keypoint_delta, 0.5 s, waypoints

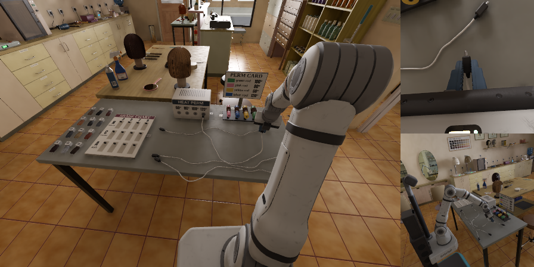R 323 532 582, 12 94 33, 95 -1 -32, 13. Base. Camera 609, 0 69 72, 100 0 0

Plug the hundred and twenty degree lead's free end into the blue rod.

R419507539494499501472499517 B500500500
